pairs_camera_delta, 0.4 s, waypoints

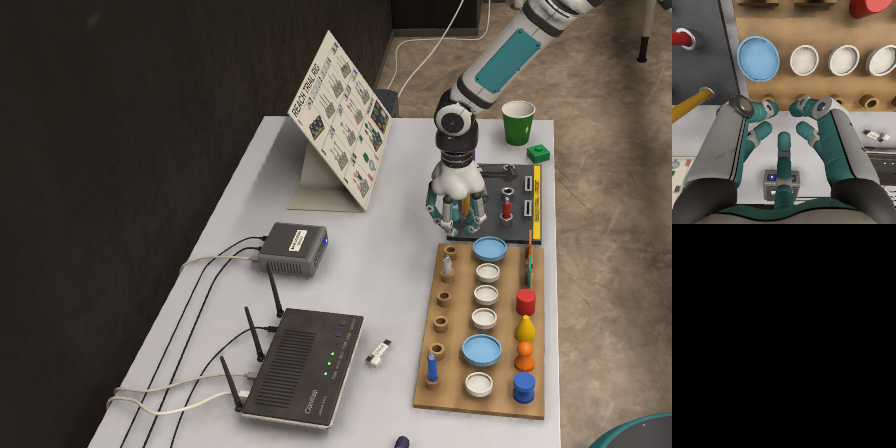R 241 -2 1541, 11 78 61, -90 33 -26, 32, tips 0 -24 147, 23 -7 147, 14 20 146, -14 19 147, -23 -7 146. Base. Camera 1087, -10 -79 -61

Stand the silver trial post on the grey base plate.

position x=-23 y=+47 z=-6 rotation rx=-0.4 ry=-0.1 rz=+0.4 grip=+1 thumb thumb_x=+0 thumb_y=+0 thumb_z=+0 index index_x=-1 index_y=+0 index_z=-1 middle middle_x=+0 middle_y=-1 middle_z=-1 ring ring_x=+0 ring_y=+0 ring_z=+0 little little_x=+1 little_y=+1 little_z=-1 | base forward=+0 left=+0 turn_left=+0.1
